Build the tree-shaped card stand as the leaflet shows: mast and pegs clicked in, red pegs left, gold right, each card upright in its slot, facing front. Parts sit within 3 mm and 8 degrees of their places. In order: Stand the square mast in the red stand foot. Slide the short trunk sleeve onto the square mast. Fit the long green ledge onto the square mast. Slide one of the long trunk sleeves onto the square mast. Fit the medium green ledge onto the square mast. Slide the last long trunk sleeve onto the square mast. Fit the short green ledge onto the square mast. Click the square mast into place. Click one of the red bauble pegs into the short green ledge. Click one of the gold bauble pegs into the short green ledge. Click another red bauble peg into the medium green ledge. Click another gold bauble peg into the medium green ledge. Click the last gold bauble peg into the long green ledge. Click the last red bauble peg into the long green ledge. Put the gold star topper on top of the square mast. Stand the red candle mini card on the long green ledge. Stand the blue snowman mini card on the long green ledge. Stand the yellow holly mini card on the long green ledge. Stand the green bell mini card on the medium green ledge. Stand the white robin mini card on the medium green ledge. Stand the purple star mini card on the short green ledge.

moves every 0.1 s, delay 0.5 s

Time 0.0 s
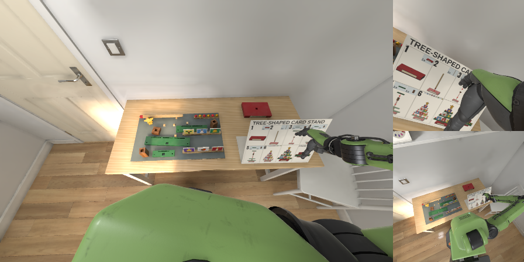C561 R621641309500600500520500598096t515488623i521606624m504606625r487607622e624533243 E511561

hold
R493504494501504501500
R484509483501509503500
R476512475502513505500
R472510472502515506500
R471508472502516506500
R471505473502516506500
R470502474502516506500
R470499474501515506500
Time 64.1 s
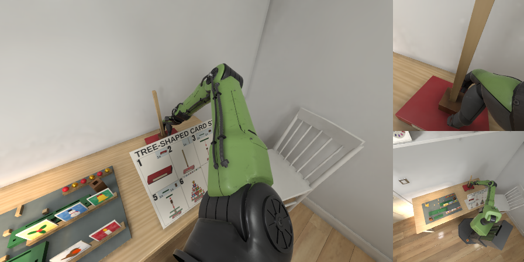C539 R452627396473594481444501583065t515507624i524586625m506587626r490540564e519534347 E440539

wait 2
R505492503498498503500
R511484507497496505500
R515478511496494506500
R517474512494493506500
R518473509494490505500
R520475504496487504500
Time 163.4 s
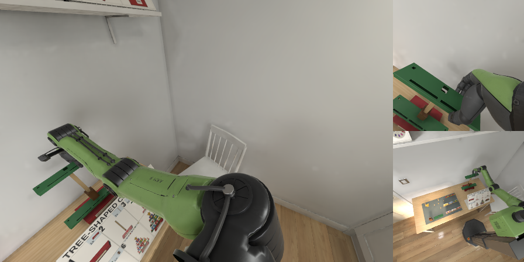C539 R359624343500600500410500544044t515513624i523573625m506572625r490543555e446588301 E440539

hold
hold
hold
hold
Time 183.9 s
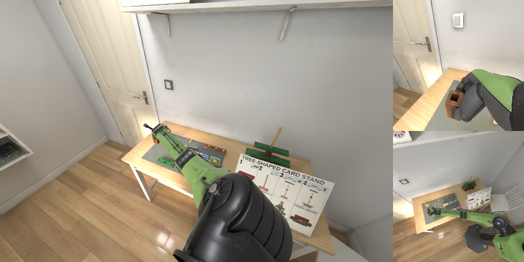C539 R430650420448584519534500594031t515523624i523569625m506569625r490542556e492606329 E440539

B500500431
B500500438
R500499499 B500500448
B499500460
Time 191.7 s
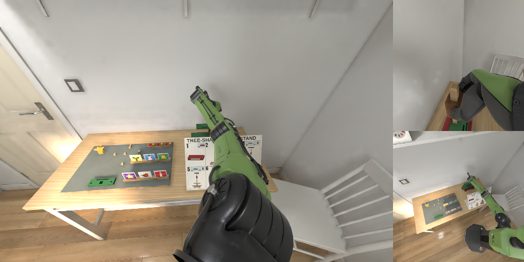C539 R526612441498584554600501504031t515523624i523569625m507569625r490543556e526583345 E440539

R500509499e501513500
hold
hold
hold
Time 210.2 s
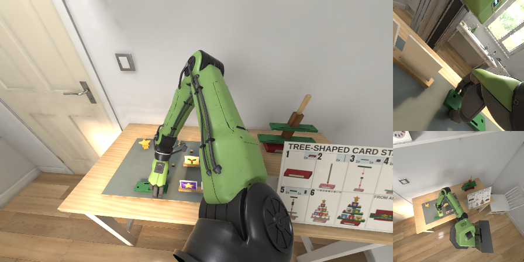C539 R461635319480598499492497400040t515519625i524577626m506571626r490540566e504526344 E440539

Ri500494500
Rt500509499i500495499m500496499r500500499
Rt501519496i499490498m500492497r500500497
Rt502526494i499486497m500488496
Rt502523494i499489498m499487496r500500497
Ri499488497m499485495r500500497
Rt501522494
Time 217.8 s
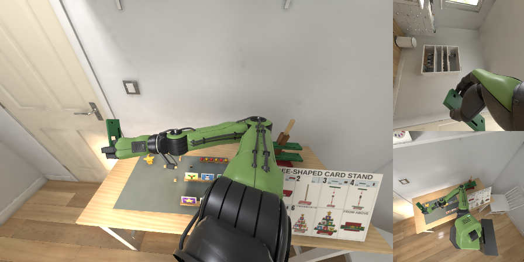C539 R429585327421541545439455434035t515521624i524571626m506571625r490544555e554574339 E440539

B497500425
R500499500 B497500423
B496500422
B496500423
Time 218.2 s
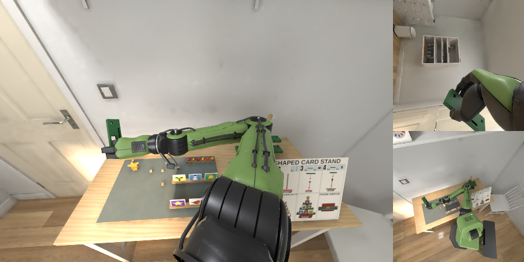C539 R429586327421540545440455434035t515521624i524571626m506571625r490544555e553575339 E440539

B497500427
B497500432
B497500440
B497500450
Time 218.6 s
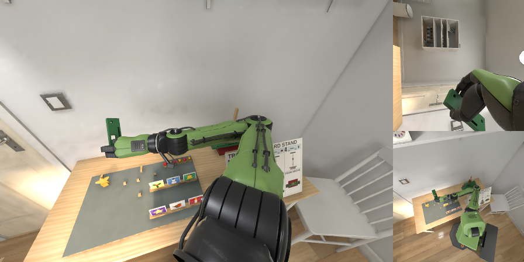C539 R429584327421541546439455435035t515521624i524571626m506571625r490544555e553573339 E440539

B498500460
B499500472
B499500485
R499500499500499500500 B499500494
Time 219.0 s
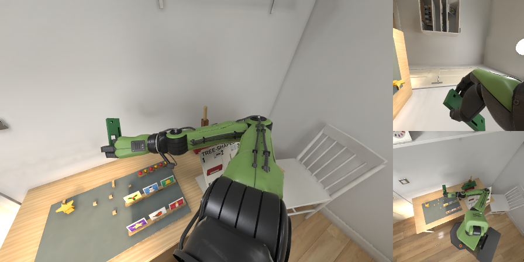C539 R429584327421541546439455435035t515521624i524571626m506571625r490544555e553573339 E440539

B501500491
B502500480
B503500469
B505500458
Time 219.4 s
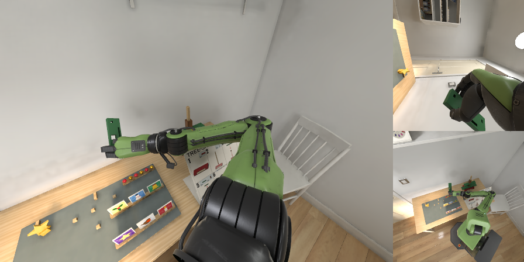C539 R429584327421540546439455435035t515521624i524571626m506571625r490544555e553573339 E440539

B506500448
R500500501 B507499440
B507499433
B508499428
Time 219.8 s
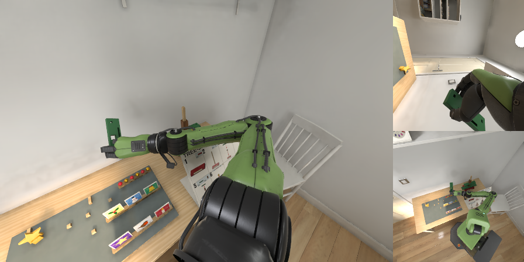C539 R429584327421541545439455435035t515521624i524571626m506571625r490544555e553573339 E440539

R501500500500501500500 B508499424
R500499500 B509499423
B509499423
B508499424
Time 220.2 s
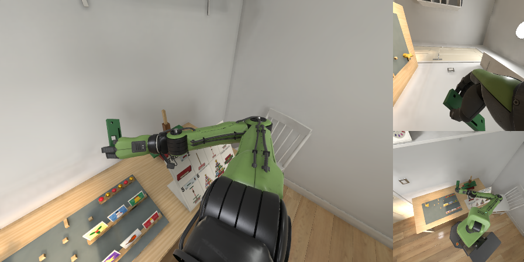C539 R429586327421540545440455434035t515521624i524571626m506571625r490544555e553575339 E440539

B507499427
B507499431
B506499439
B505499448
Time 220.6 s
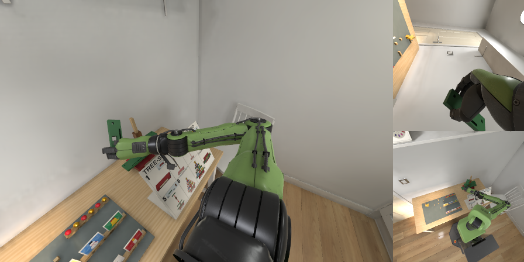C539 R429586327421540546439455435035t515521624i524571626m506571625r490544555e553575339 E440539

B505499456
R500500499 B504499466
B502499478
B500499489
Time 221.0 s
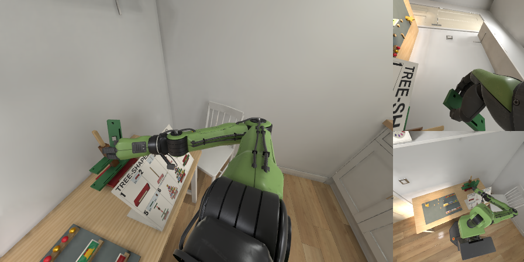C539 R429586327421540546439455435035t515521624i524571626m506571625r490544555e553575339 E440539

hold
hold
hold
R496492517501506502500 B500500500
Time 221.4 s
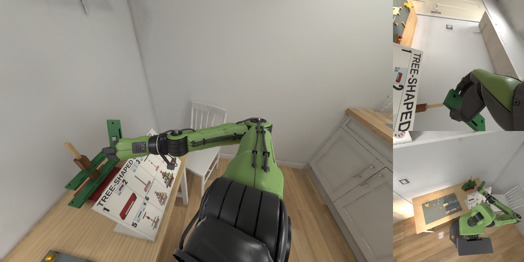C539 R429586327421540546439455435035t515521624i524571626m506571625r490544555e553575338 E440539

R494484534501512505500
R493483544501515506500
R495485547500516507500t501520496m499488496
R497486549499517507500t502522494i499492498m499487495
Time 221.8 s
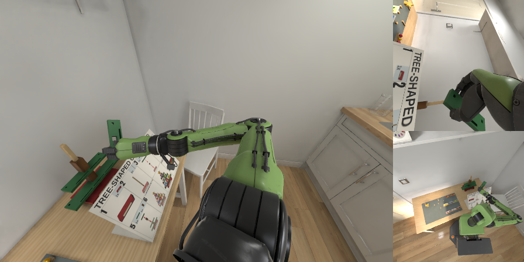C539 R429586327421540546439455435035t515521624i524571626m506571625r490544555e553575339 E440539

R499487550499517507500t502524494i499491498m499486495
R500490549498518506500
R501491549497518506500t501524493
R502494547496517505500
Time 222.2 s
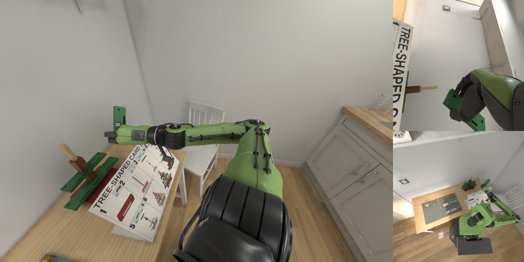C539 R427577345429534561431450448035t515521624i524571626m506570625r490544555e551578339 E440539

R503497546495517505500
R503499544494517505500
R502502542492516505500
R500505539491516504500
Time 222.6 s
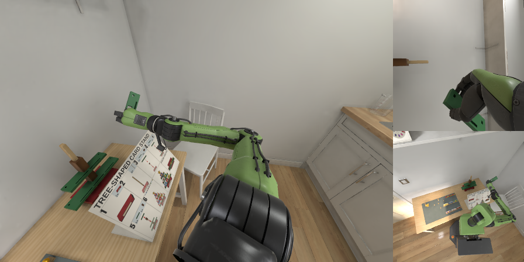C539 R428575367444531577425442469035t516521624i524571625m506570625r490544555e545591336 E440539

R498507536490515503500
R494510532488514503500
R490513527487512502500
R485515521486511501500t500524494m500486495
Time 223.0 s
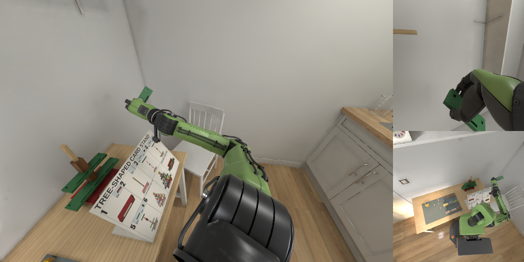C539 R430575387461536585425435494034t516521624i524571625m506570625r490544555e535600335 E440539

R480516516484509500500
R473517508483507500500
R467517500483504499500
R461514491483501497500
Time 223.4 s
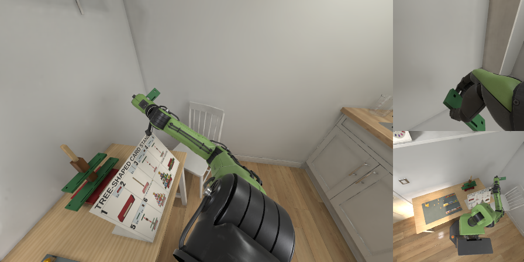C539 R429581401477550583429433521034t516521624i524571625m506570625r490544555e518607333 E440539

R457511483483499496500
R455507477484497496500
R456503473486495496500
R458499469487494495500
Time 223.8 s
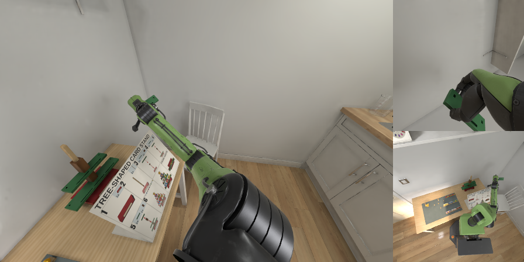C539 R418590405485570570431442544035t515521624i524571625m506570625r490544555e496608329 E440539

R460496466488493495500
R462494464490492495500
R463492462491491495500t499521495i499493499m500488496
R466490460492491495500t499517496i500495499m500490496
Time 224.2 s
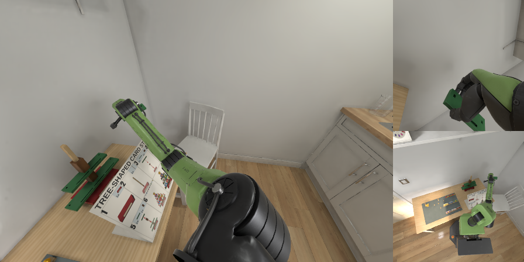C539 R399594395488586550426458553035t515521624i524571625m506570625r490544555e474601324 E440539

R468488458493491495500t499518496m500489496
R470487458494490495500t500517496
R472486456494490494500
R475486454495489494500i499495499
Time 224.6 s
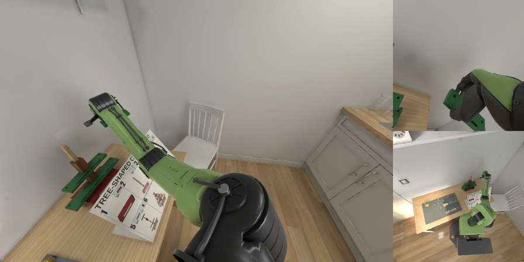C539 R382592379490593535417473549035t515521624i524571625m506570625r490544555e459592318 E440539

R477486453496489494500
R479488453496489493500
R482491455497489494500
R487500464498491495500
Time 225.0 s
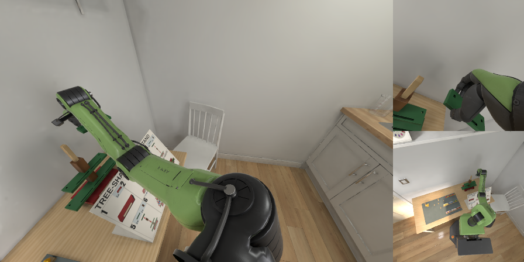C539 R370587361494597524409484538035t514521624i524571625m507571625r490544555e449582310 E440539

R491510474498494497500t501517496
R495516487499497498500
R499518496
R500515499
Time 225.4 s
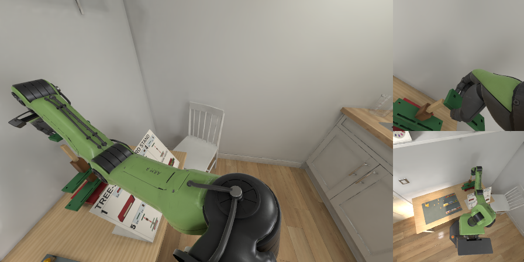C539 R361582341499598518403495523035t514521624i524571625m507571625r490544555e441573302 E440539

R500511499
R500505499
R500502500500500500500
R500500500
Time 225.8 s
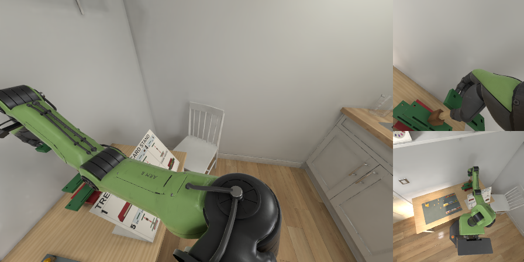C539 R359588334502599517402499518035t514521624i524571625m507571625r490544555e440575299 E440539

hold
hold
hold
hold
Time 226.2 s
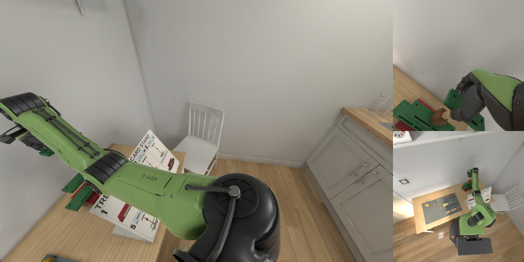C539 R359591334502599516402499517035t515521624i524571625m507571625r490544555e440577299 E440539

R501500500
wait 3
R501500499501500501500
R501501498501500502500
R501503498
R500504499
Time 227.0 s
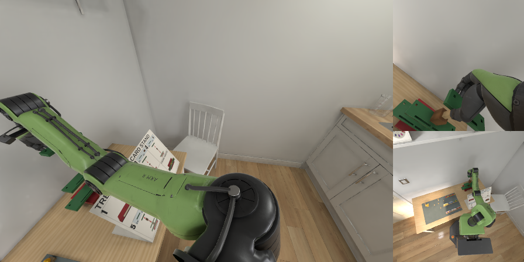C539 R359591334502599516402499517035t515521624i524571625m507571625r490544555e440578298 E440539

R500505500t502517496
R500505500
R500506500500500500500
R500507500
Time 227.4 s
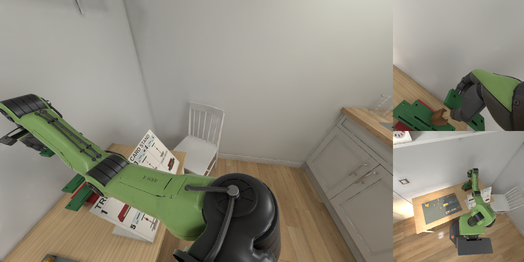C539 R359592334500599517402497517035t515521624i524571625m507571625r490544555e441580298 E440539

Rt501519496
Rt501518496
Rm499490497
Rt501520495i500494499m499489496
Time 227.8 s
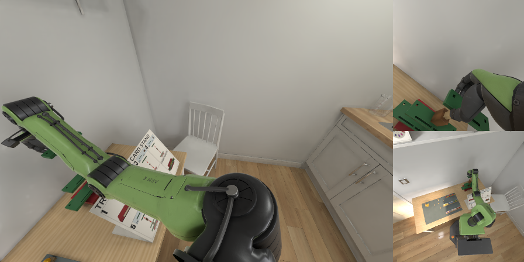C539 R359594334500599517402497517035t515521624i524571625m507570625r490544555e441581298 E440539

Rt501522495i499493499m499488496
Rt501525493i499491498m500487495
Rt500517496i500495499m500490497
R500496499
R500492499
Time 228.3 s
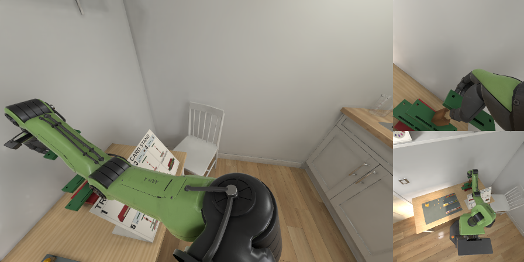C539 R359595334500599517402497517035t516521624i523571625m506570624r490544555e441582298 E440539

R499491499
R499493500
R500495500
hold
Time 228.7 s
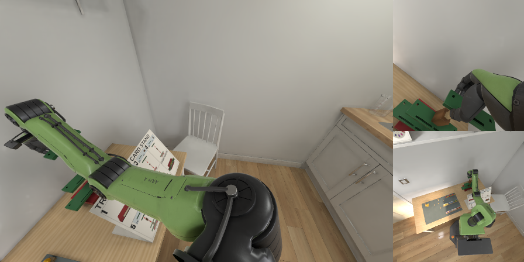C539 R359595334500599517402497517035t515521624i524571626m506570624r490544555e441582298 E440539

hold
R500500500
hold
hold
